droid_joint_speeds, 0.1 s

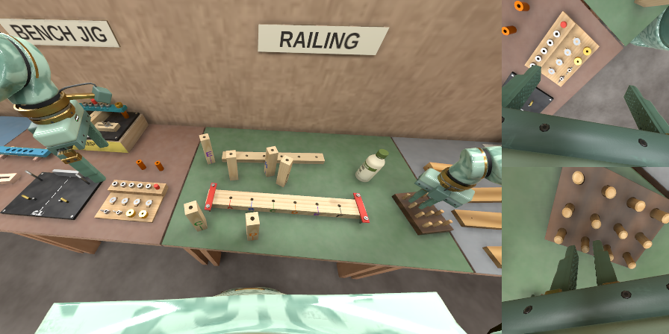R joints 61 78 -83 77 -111 74 28, 386 -577 880, 0 0 -100, -77 -63 0, 21. L joints 78 69 -61 114 140 -133 27, 406 351 1106, -1 0 -100, -92 -40 1, 110. Torso joints 386. Base. Head -1 52. Camera 125 -2 1416, 62 -1 -78, -2 -100 0

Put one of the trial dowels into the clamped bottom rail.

[-0.09, -0.04, -0.01, -0.06, 0.05, -0.12, 0.02, 0.81, 0.00, 0.00, 0.00, 0.01, 0.00, 0.00, 0.00, 0.00, 0.000, 0.000, 0.000, 0.00, 0.00, 0.00]
